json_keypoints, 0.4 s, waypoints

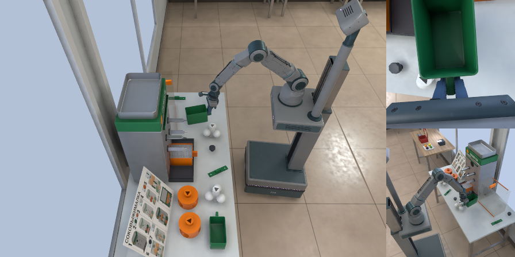R 600 94 154, 17 11 -98, 29 -96 -6, 14. Base. Camera 521 1453 1547, 9 -65 -76, -99 -13 -1
{"arm": {"points": [578.9, 79.8, 270.9, 594.9, 109.7, 154.5, 604.6, 77.5, 152.5]}, "base": [0.0, 0.0, 0.000]}

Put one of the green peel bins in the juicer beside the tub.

{"arm": {"points": [608.1, 241.5, 232.6, 635.8, 257.0, 116.5, 638.7, 237.3, 116.2]}}
